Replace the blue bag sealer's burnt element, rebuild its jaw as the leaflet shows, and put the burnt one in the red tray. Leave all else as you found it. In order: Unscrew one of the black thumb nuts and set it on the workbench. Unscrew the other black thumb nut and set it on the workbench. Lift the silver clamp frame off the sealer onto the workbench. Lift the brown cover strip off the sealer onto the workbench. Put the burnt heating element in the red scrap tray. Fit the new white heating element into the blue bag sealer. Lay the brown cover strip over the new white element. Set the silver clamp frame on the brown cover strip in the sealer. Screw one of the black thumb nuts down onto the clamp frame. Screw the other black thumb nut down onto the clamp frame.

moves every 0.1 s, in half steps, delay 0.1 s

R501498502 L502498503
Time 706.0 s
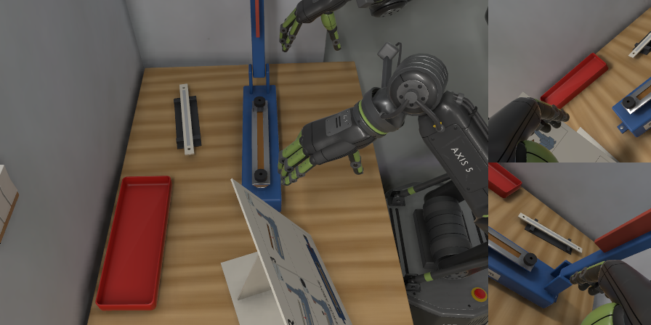C551 R531664465501600500400501507096t515488623i521606624m504606625r487607622l472604602e583664515 L525651366500600500600500493096t515512623i521394624m504394625r487393622l472396602e598646326

hold
Li501500500r500511501l500502501
R504498502 L503496500i502500500m501500500r500542494l502524507
Lm502500500r502564467l506554496
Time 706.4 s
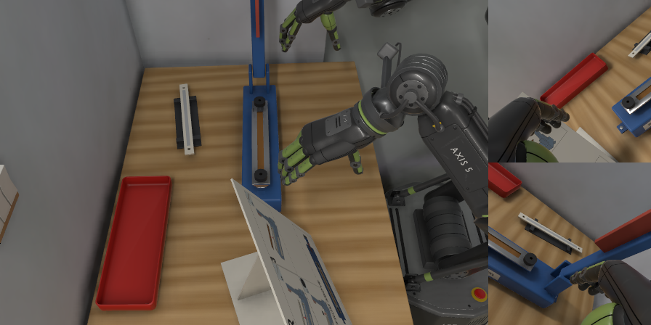C551 R530664465501600500400501507096t515488623i521606624m504606625r487607622l472604602e582664515 L525651366501600500600499493096t515512623i522395624m504394625r487399622l472397603e598646326

Li502500500r503553448l507562468
Lr502525453l504539454
Lr501504475l502513462
Ll500499484
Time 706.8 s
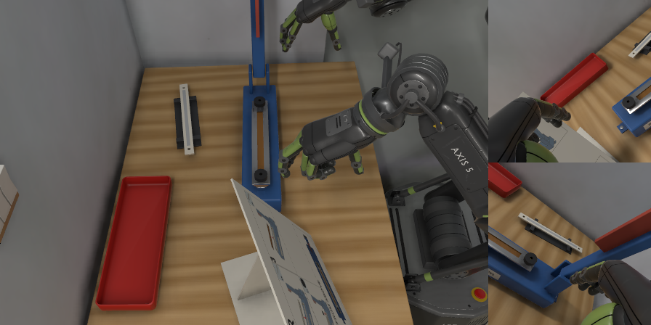C551 R531664465501600500400501507096t515488623i521606624m504606625r487607622l472604602e583664515 L525651366501600500600499493096t515512623i524395624m506394625r490460571l478462570e598646326

Lr500499497l501500495
Lr500500498 B500505500
Lr500500499l500500498 B499516500
Ll500500499 B498529500
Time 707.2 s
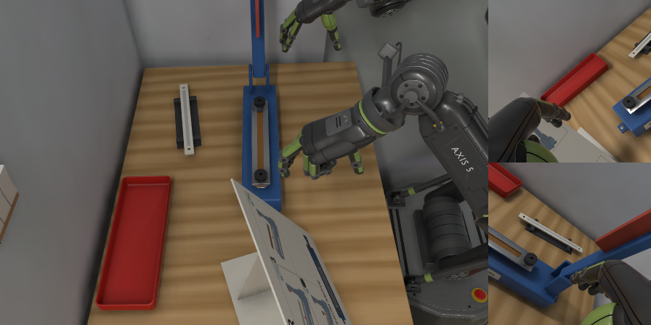C551 R531664465501600500400501508096t515488623i521606624m504606625r487607622l472604602e582664514 L525650366500600500600499493096t515512623i524395624m506394625r490460566l479461561e598646325

B498538500
B498540499
B499534499
B499521500
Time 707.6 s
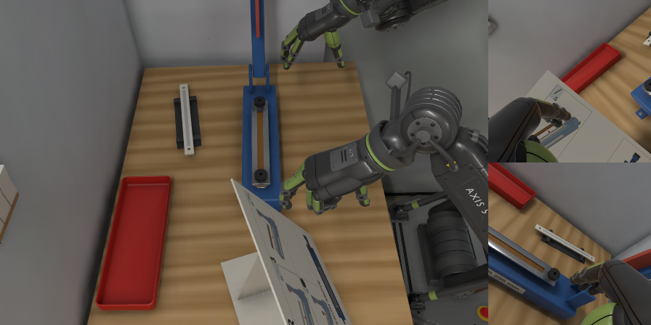C551 R530664447501600501400501508096t515488623i521606624m504606625r487607622l472604602e582664500 L525651348501600500600499493096t515512623i524395624m506394625r490460566l478461560e598646311

hold
hold
hold
hold
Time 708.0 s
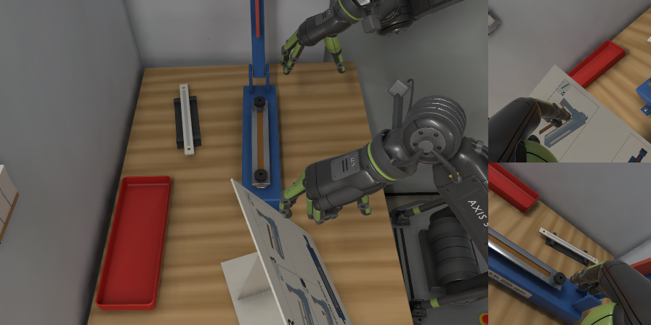C551 R530664447501600500400501508096t515488623i521606624m504606625r487607622l472604602e583664495 L525650347500600500600500493096t515512623i524395624m506394625r490460566l478461560e596646306

hold
hold
hold
hold
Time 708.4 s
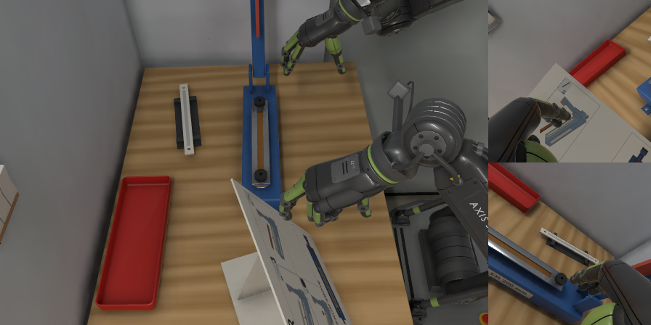C551 R530664445501600500400501508096t515488623i521606624m504606625r487607622l472604602e582664495 L525651345501600500600499493096t515512623i524395624m506394625r490460566l478461560e597646306

hold
R525502490486496498500e508506514 L511490495500496500500t500490501i500514501m500511500
R548508475472494496500e517510527 L519486481500490500500t500488501i500515501m500512500
R558512468469492495500e523514535 L522482479500488500500t500487501i500513500m500512500
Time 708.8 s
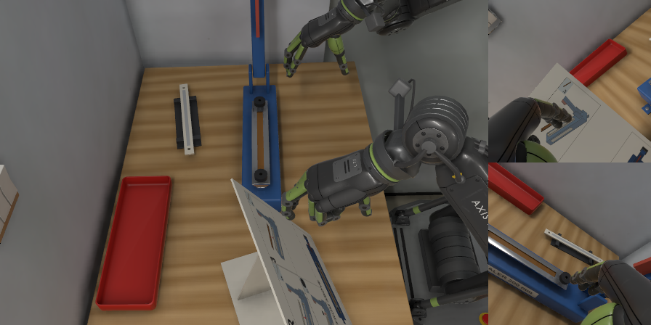C551 R533664443502600493400502506096t515488623i521606624m504606625r487607622l472604602e583665496 L526650345501600500600499495091t515507624i524403626m506399625r490460566l478461560e598645305

R555512467468492493500e524512537 L523482481500490500500t500488500i500511500m500512500
R552514470468492493500e527510540 L521482482500490500500t500488500i500505500m500512500
R551516468468492493500e532520531 L520482483500490500500t500495500i500505500m500506500
R553516467468492493500e539536516 L520482483500488500500t500495500i500503500m500505500
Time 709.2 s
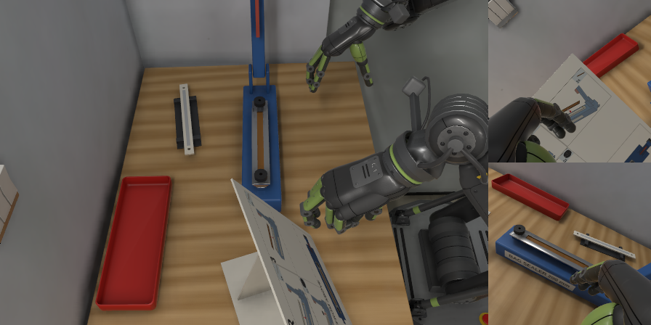C551 R545667435507595471400507499096t515488623i521606624m504606625r487607622l472604602e588667504 L530646340500600500600500503062t515492624i524415626m506415625r490460566l478461560e601643303

R553516467466492495500 L521482482500488500500t500495500i500503500r500500499l500500499e517476483
R553514467466492495500 L523482481500490500500t501482498i499509499m500509498r500500498l501500498e525466477
R553514467468492493500 L523482481500490500500t500494500i500504500m500503500r500500499l501500499e524474482
R551516468468494493500 L521482482500490500500t500503500i500499500m500499500r500500501e519484489
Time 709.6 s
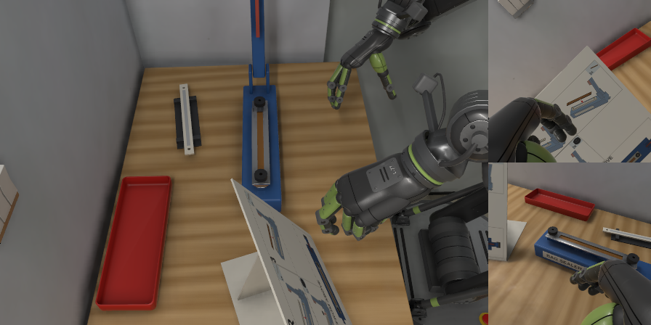C551 R556671427514585450401510491096t515488623i521606624m504606625r487607622l472604602e598676506 L534643336500600500599500512045t516481624i523421625m506421624r490460565l479461559e606638299

R550518466468492493500 L519482481500490500500l500500501e517484490
R550518466468492493500 L521484482499488498500e518480487
R551516468468492493500 L521482482499488498500e521472485
R553518467468492493500 L521482482500490500500i500499500e530466483
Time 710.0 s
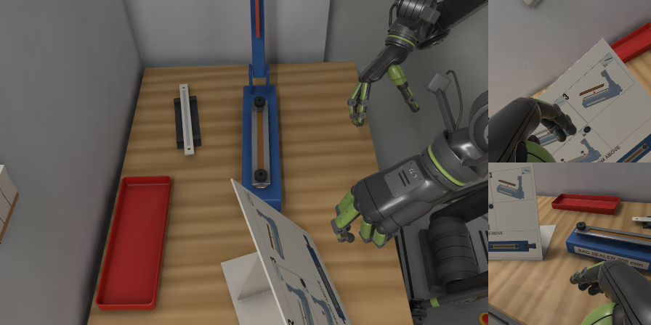C551 R567674418521570432402512483096t515488623i521606624m504606625r487607622l472604602e612684507 L538640332501600500598499520055t515488624i524418625m506418625r490460566l479461560e610634296

R551516465468492496500 L520482480500490500500e531468485
R551518465468494496500 L521482482500490500500e526476488
R548518468471494494500 L520484483500490500500e523480491
R530510480482496496500 L513488491
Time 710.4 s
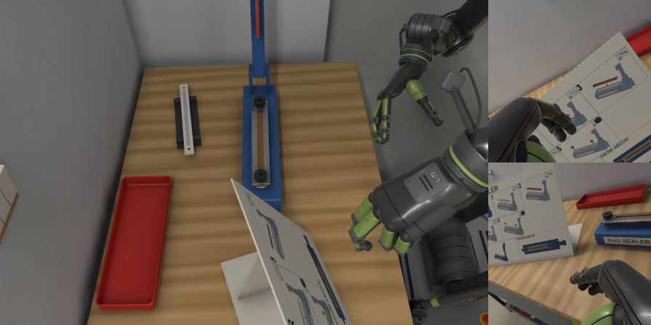C551 R579678410527552419404511475096t515488623i521606624m504606625r487607622l472604602e628691506 L543636327500600500596499527056t515488624i524418625m506418625r490460566l479461560e616628293

hold
hold
hold
hold
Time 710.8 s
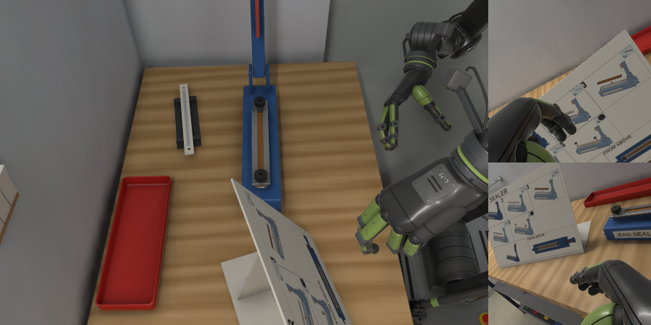C551 R581678408529547417404511473096t515488623i521606624m504606625r487607622l472604602e633692506 L543635326501600500596499529056t515488624i524418625m506418625r490460566l479461560e618626292

hold
R504498502 L504496502
hold
hold
hold
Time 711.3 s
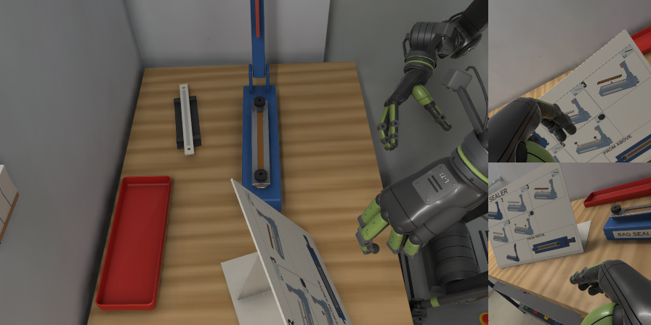C551 R581678408529547417404511473096t515488623i521606624m504606625r487607622l472604602e634692506 L544635326501600500596499529056t515488624i524418625m506418625r490460566l479461560e618626292

Re507504490
Re520512470
Re530518453
Re531518450
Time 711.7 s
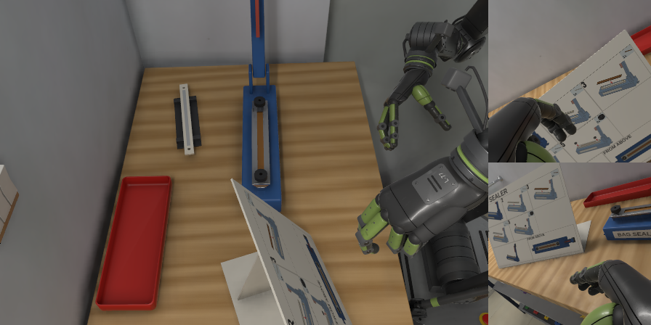C551 R581678408529547417404511473096t515488623i521606624m504606625r487607622l472604602e636693503 L544635326501600500596499529056t515488624i524418625m506418625r490460566l479461560e618626292

hold
Re508504487
hold
hold
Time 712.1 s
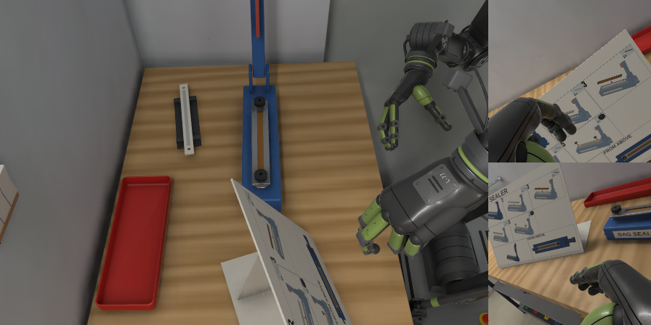C551 R581678408529547417404511473096t515488623i521606624m504606625r487607622l472604602e640695497 L544635326501600500596499529056t515488624i524418625m506418625r490460566l479461560e618626292

hold
hold
B500500495
B500500484
B501500470
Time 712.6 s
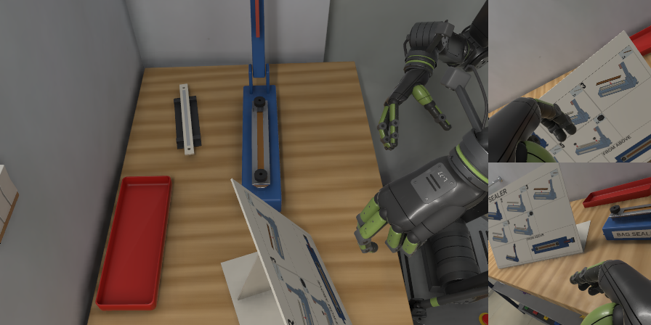C551 R581678409528547417404511474096t515488623i521606624m504606625r487607622l472604602e640695496 L543635327501600500596499528056t515488624i524418625m506418625r490460566l479461560e617626292

B502500457
B502500447
B502500438
B502500430
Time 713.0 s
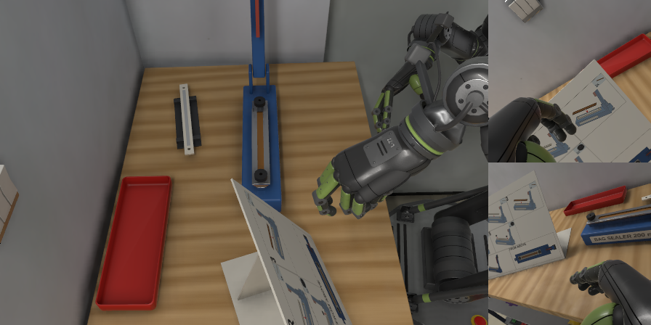C551 R579678419517547413401511487096t515488623i521606624m504606625r487607622l472604602e649695497 L530635343501600500599499514056t515488624i524418625m506418625r490460566l479461560e602626297

B502500426
B502500425
B502500426
B502500429
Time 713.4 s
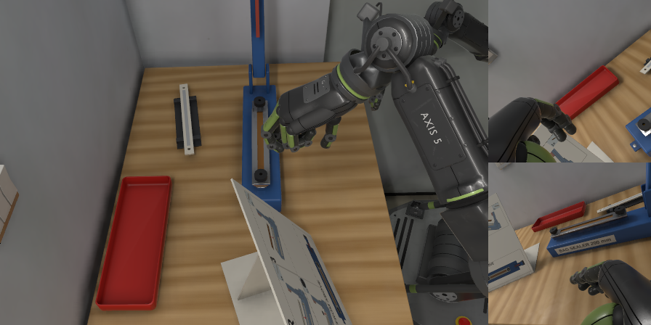C551 R579678435497547412401511509096t515488623i521606624m504606625r487607622l472604602e664695496 L515635372501600500600499492056t515488624i524418625m506418625r490460566l479461560e575626311

B502500435
B501500443
B501500454
L503496500501498502500 B501500465
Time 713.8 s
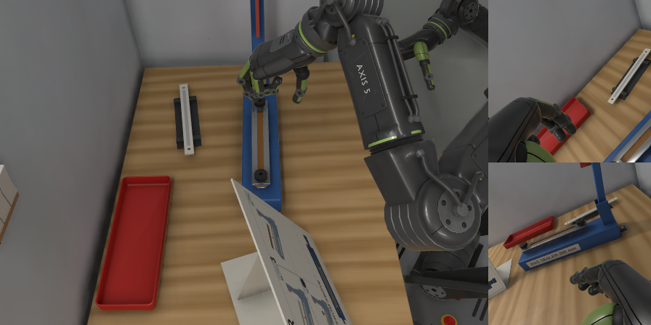C551 R582678448481547414404511527096t515488623i521606624m504606625r487607622l472604602e677695492 L507635398501600500597499474056t515488624i524418625m506418625r490460566l479461560e554626328

R503498500 L503496500 B501500478
hold
hold
hold
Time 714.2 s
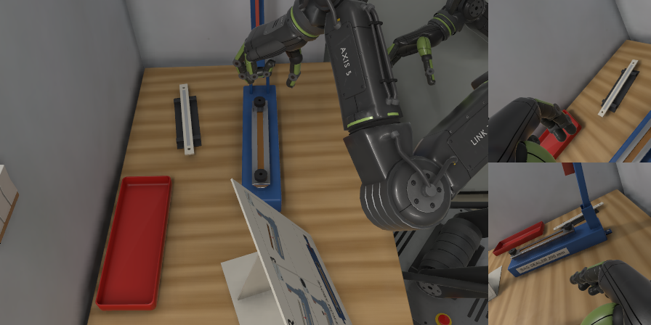C551 R583678452476547415406511533096t515488623i521606624m504606625r487607622l472604602e682695490 L505635406500600500595500469056t515488624i524418625m506418625r490460566l479461560e547626335

hold
hold
L501502502t500499500i500501500m500501500
L498530494500502500500e540440453
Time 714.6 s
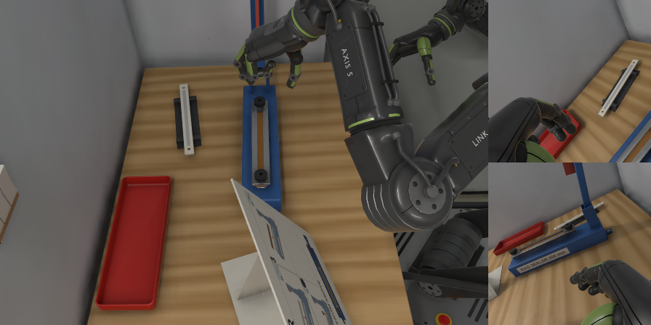C551 R583678452476547415406511532096t515488623i521606624m504606625r487607622l472604602e682695490 L505635406500600500595500470056t515488624i524418625m506418625r490460566l479461560e547626335

L495558486500504500500e570386429
L495574479500506500500e570380447
L494584477502506499500
L492588479502506499500
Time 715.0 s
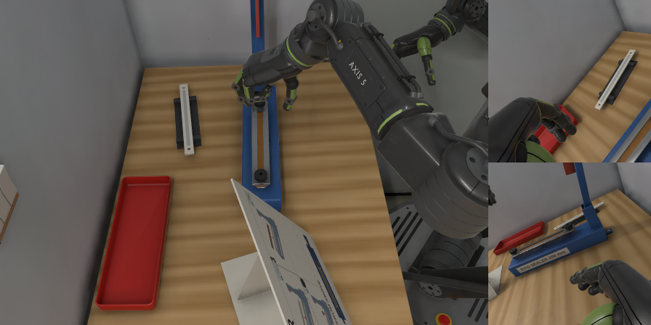C551 R583678451476547415406511532096t515488623i521606624m504606625r487607622l472604602e682695490 L504648402500600499594500466054t515488624i524419625m506419625r490460566l479461560e557609326

L489590478501506502500
L489590478501506502500
L491588477500506500500
L491588477500506500500
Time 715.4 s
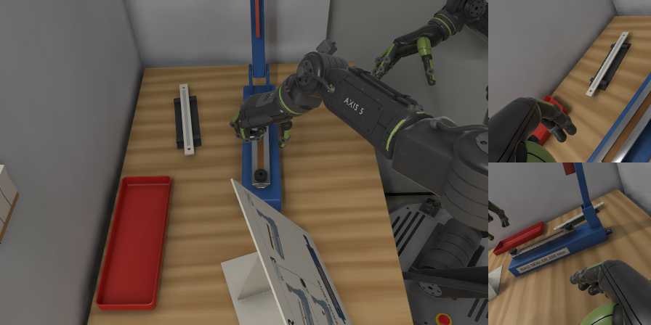C551 R583678452476547415406511532096t515488623i521606624m504606625r487607622l472604602e682695490 L501668397500600500592500462054t515488624i524419625m506419625r490460566l479461560e562602324

L492588479501506502500
L495564484
L498528494
hold
